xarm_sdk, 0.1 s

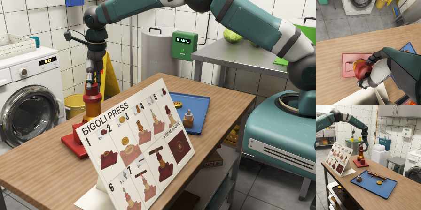R 679 211 209, -35 48 -81, 52 -62 -59, 63, tips 16 7 124, 22 85 126, 4 86 125. Base. Camera -87 809 617, 56 -70 -44, -78 -63 3
arm.set_servo_cartesian([678.8, 211.0, 209.4, -143.8, -1.8, 38.5])
arm.set_gripper_position(560)
arm.move_thumb(16.2, 7.3, 124.4)
arm.move_index(21.8, 85.1, 125.6)
arm.move_middle(3.9, 85.8, 124.8)
base.move(0.0, 0.0, 0.0)

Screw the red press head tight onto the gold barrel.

arm.set_servo_cartesian([674.4, 207.6, 208.4, -142.9, -0.5, 9.0])
arm.set_gripper_position(427)
arm.move_thumb(15.5, 21.5, 123.6)
arm.move_index(20.8, 76.0, 125.3)
arm.move_middle(4.1, 81.7, 124.8)
base.move(-0.1, 0.0, 0.0)
